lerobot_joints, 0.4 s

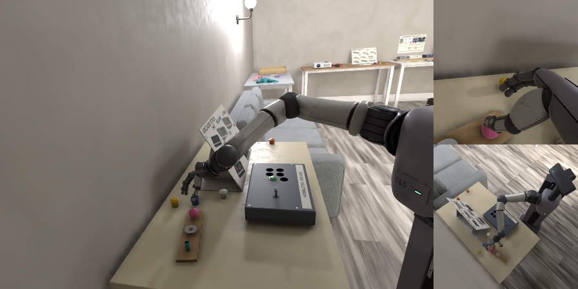R joints 104 57 57 92 46 54 -47, 624 -307 94, 47 23 -85, 43 -90 -1, 44, tips 12 11 105, 20 67 105, 6 67 105, -8 33 56. Torso joints 742. Base. Camera 591 413 553, -10 -92 -37, -99 14 -9
{"j1.pos": 104.1, "j2.pos": 57.1, "j3.pos": 56.9, "j4.pos": 91.9, "j5.pos": 46.1, "j6.pos": 54.4, "j7.pos": -47.1, "grip.pos": 54, "thumb_x.pos": 12.2, "thumb_y.pos": 11.2, "thumb_z.pos": 104.6, "index_x.pos": 20.2, "index_y.pos": 67.5, "index_z.pos": 105.4, "middle_x.pos": 5.6, "middle_y.pos": 67.3, "middle_z.pos": 105.4, "ring_x.pos": -8.5, "ring_y.pos": 33.5, "ring_z.pos": 55.6, "t1.pos": 742.2, "forward.pos": 0.0, "left.pos": 0.0, "turn_left.pos": 0.0}

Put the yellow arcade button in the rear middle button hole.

{"j1.pos": 98.4, "j2.pos": 55.5, "j3.pos": 57.2, "j4.pos": 73.4, "j5.pos": 50.9, "j6.pos": 44.3, "j7.pos": -54.0, "grip.pos": 54, "thumb_x.pos": 12.4, "thumb_y.pos": 11.4, "thumb_z.pos": 104.6, "index_x.pos": 20.2, "index_y.pos": 67.7, "index_z.pos": 105.4, "middle_x.pos": 5.6, "middle_y.pos": 67.4, "middle_z.pos": 105.4, "ring_x.pos": -8.5, "ring_y.pos": 33.5, "ring_z.pos": 55.7, "t1.pos": 741.2, "forward.pos": -0.1, "left.pos": 0.0, "turn_left.pos": 0.0}
